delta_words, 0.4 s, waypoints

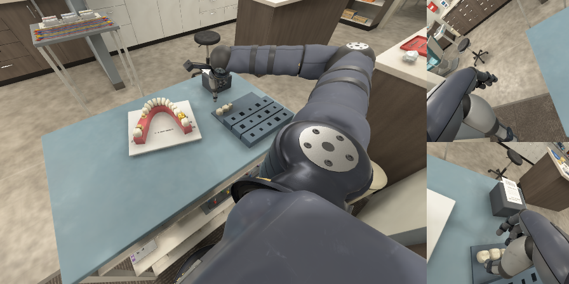R 4 443 602, 0 100 -1, -6 1 100, 31, tips 15 15 124, 15 79 126, 6 43 74, -10 41 66, -21 39 59. L -470 255 -9, 0 100 0, 78 0 -62, 96, tips 15 12 123, 21 -106 124, 4 -106 125, -13 -107 122, -28 -104 102. Base. Head -52 52. Camera 566, 0 79 62, 100 0 0

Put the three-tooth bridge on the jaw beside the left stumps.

R right 43 down 27 away 24 ccw 22 close 1t500500500i500500500m500500500r500500500l500500500 L right 0 tipaway 0 B500500500
